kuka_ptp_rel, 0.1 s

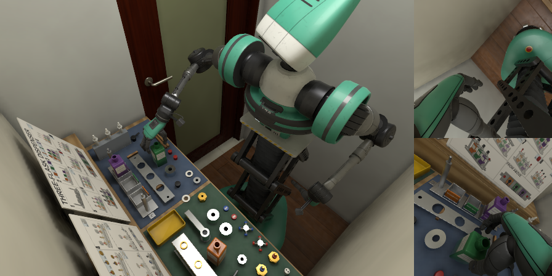R joints -25 60 11 132 33 -67 44, 381 -334 973, 0 -1 -100, 99 -16 0, 65, tips 15 7 125, 24 87 126, 7 86 125, -10 41 66, -22 39 60. L joints -57 16 9 135 -149 103 -89, 26 209 834, -37 -74 -56, 25 -66 71, 96, tips 15 12 123, 21 -106 124, 4 -106 125, -13 -107 122, -28 -104 102. Torso joints 370. Base. Camera 716 332 1846, -45 -47 -76, -72 70 0

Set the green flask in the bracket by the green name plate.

R: PTP_REL {A1 -0.23, A2 -0.47, A3 -0.78, A4 -0.70, A5 -0.93, A6 0.99, A7 -0.08}
R: GRIP(57.5)
